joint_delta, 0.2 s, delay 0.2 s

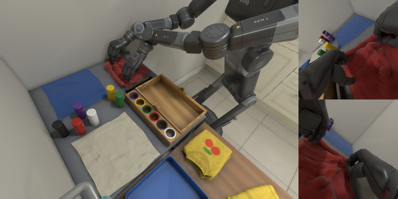R joints 22 22 -14 68 59 -31 -39, 600 -248 33, 38 16 -91, 84 36 41, 0, tips 15 49 120, 22 59 125, 4 57 124, -12 54 122, -28 56 109. L joints 60 -18 -93 39 27 -72 97, 533 -115 32, 2 0 -100, -92 -39 -2, 60, tips 15 -9 125, 21 -84 125, 4 -84 125, -13 -85 122, -27 -87 109. Torso joints 399. Base. Camera 675 500 608, -25 -57 -78, -95 30 8

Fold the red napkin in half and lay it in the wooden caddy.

R490502500498526515475500t504520489i499483494m501493497r500500500l500500500 L486500497487490529504501t500500500i500500500m500500500r500501500l500500500 B500500500
